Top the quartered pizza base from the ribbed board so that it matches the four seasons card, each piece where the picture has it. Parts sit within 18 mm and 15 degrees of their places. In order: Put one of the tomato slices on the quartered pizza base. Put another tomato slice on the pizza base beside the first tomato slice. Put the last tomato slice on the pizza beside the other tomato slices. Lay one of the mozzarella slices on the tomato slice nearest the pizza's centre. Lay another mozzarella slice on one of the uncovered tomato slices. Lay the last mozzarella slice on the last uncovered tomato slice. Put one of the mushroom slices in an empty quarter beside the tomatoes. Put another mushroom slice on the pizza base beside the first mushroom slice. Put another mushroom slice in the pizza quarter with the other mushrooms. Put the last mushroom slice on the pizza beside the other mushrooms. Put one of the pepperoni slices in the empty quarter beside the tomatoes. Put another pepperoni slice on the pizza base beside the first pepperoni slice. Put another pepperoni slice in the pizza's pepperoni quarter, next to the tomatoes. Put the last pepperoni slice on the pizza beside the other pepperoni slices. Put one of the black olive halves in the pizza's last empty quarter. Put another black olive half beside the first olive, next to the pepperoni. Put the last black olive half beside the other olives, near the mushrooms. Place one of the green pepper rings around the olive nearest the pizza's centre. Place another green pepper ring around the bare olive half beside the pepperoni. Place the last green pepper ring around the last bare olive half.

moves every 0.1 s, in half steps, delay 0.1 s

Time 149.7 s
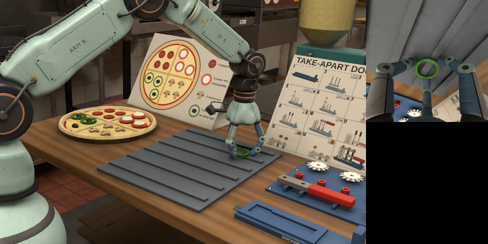C519 R544619532500600500561500580050t500467646i528516646m471517646e477513496

Rt500509498i489494497m510494497
R500496502t500510497i488493496m512493496
R498480502t500509498
R492464503
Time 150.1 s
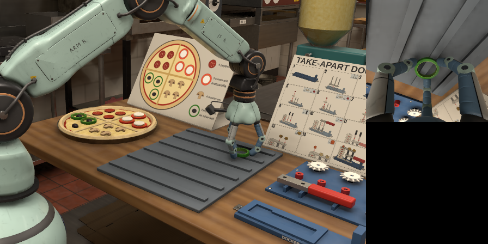C519 R544618532500600500561500580047t500469646i527516646m472517646e477513496

R467462510500496500500m511493497
R442470520500492500500i488494496
R422480529500490500500
R407492536500490500500
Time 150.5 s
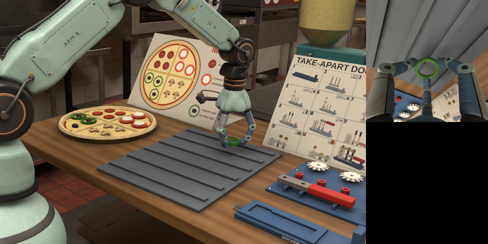C519 R535610536500600500557500582047t500469646i527516646m472516646e471506496

R405498535500490500500
R403500535500490502500
R403500535500490502500
R405500535500490502500
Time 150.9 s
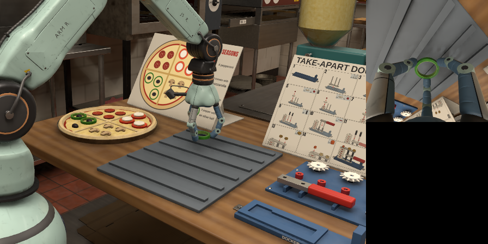C519 R514610543501600500551500586047t500469646i527516646m472516646e460498498

R405500535500490502500
R405500535500490502500
R403500535500490502500
R405500535500490502500
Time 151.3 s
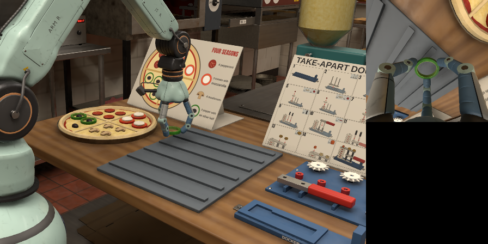C519 R493610551500600500544500590047t500469646i527516646m472516646e450492500

R405500535500490500500
R403500535500490500500
R403500535500490502500
R405500535500490502500
